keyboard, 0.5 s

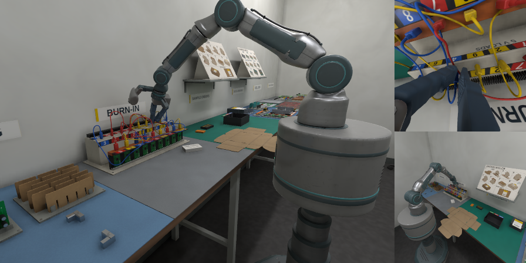R -229 237 1081, -29 90 32, -89 -14 -43, 8. Base. Camera 1177, 0 27 96, 100 0 0

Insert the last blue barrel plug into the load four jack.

> f8 x8
